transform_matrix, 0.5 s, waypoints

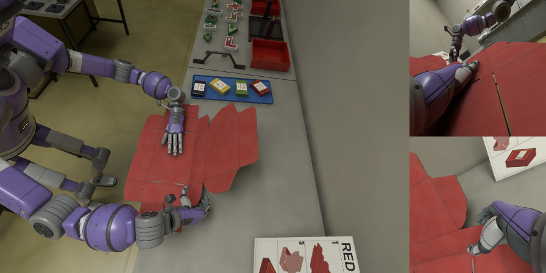R 722 -165 840, -2 83 -56, 89 -25 -39, 61, tips 15 9 124, 21 85 125, 4 85 125, -12 86 122. L 588 84 729, 6 -40 -91, -17 90 -41, 30, tips 56 -104 75, 27 -143 97, 4 -153 102, -18 -145 98. Base. Camera 739 -380 1528, -2 55 -83, 99 12 6
right matrix: 0.463 0.886 -0.019 0.722 0.503 -0.245 0.829 -0.165 0.730 -0.393 -0.559 0.840; gripper: 0.061; thumb: 0.015 0.009 0.124; index: 0.021 0.085 0.125; middle: 0.004 0.085 0.125; ring: -0.012 0.086 0.122
left matrix: -0.984 -0.166 0.062 0.588 -0.177 0.899 -0.401 0.084 0.011 -0.405 -0.914 0.729; gripper: 0.030; thumb: 0.056 -0.104 0.075; index: 0.027 -0.143 0.097; middle: 0.004 -0.153 0.102; ring: -0.018 -0.145 0.098
base: 0.000 0.000 0.000

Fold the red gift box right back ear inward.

right matrix: 0.497 0.867 -0.025 0.694 0.495 -0.260 0.829 -0.159 0.712 -0.425 -0.559 0.855; index: 0.021 0.084 0.125
left matrix: -0.983 -0.177 0.042 0.586 -0.180 0.917 -0.357 0.087 0.025 -0.358 -0.933 0.718; gripper: 0.015; index: 0.027 -0.139 0.101; middle: 0.004 -0.145 0.111; ring: -0.019 -0.140 0.103
